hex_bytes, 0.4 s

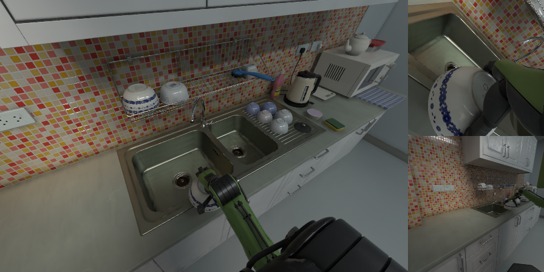R 20 615 344, 14 98 11, -49 -2 87, 96, tips 15 -19 118, 21 124 112, 4 123 114, -13 117 115. Base. Head -29 43. Camera 702, 0 68 73, 100 0 0

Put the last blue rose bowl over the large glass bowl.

8057FE7FF8008008000008008008008008008008008008008037F3806800800887800800
